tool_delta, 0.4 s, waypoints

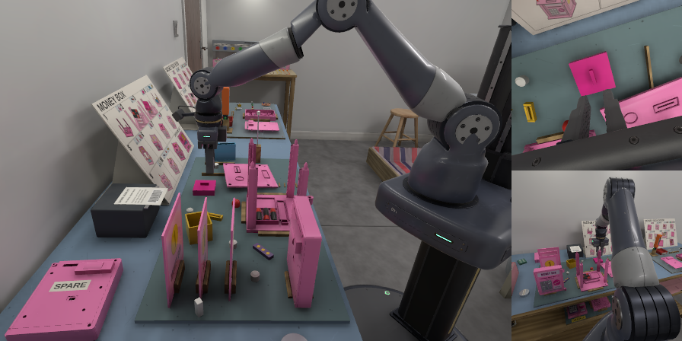R -112 361 762, 0 100 0, -4 0 100, 20. Base. Camera 443, 2 44 90, 100 -4 0

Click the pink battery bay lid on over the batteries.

R513500545500500500500 B500500500
